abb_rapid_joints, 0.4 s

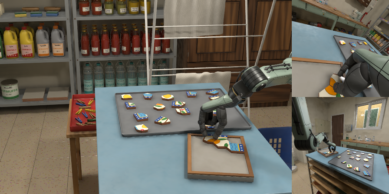R joints -67 8 90 -35 -84 81, 380 426 50, 2 13 -99, 98 -20 -1, 10, tips 20 36 148, 21 77 150, 8 53 84, -14 49 76. Torso joints 798. Base. Camera 53 1732 758, 38 -84 -39, -91 -41 1
MoveAbsJ [-66.9,7.8,90.3,-34.6,-83.6,80.6], vmax, fine, tool0;
g_MoveTo 10.2;
Set_thumb [19.6,35.5,148.2];
Set_index [21.1,76.9,150.1];
Set_middle [8.0,52.6,83.9];
Set_ring [-13.7,48.8,76.3];
Set_torso [798.2];
Set_base [0.0,0.0,0.0];

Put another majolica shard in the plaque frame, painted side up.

MoveAbsJ [-66.8,7.7,91.9,-34.5,-84.8,79.6], vmax, fine, tool0;
g_MoveTo 12.8;
Set_thumb [19.5,33.3,148.7];
Set_index [20.6,79.1,150.2];
Set_middle [7.8,52.7,88.1];
Set_ring [-13.7,48.6,80.1];
